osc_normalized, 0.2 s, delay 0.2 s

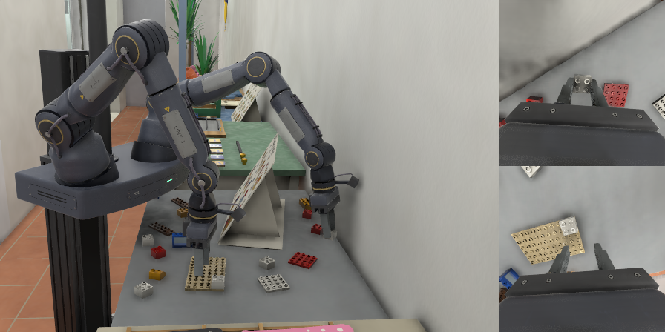R 453 -156 73, 0 0 -100, 35 -94 0, 46. L 640 219 69, 22 0 -98, 0 -100 0, 30. Base. Camera 1013 -968 619, -46 84 -29, 87 49 4

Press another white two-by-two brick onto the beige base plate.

[-0.115, -0.181, 0.058, 0.003, 0.001, -0.189, 0.16, -0.124, -0.236, 0.003, -0.001, -0.002, 0.204, 1.00, 0.000, 0.000, 0.000]
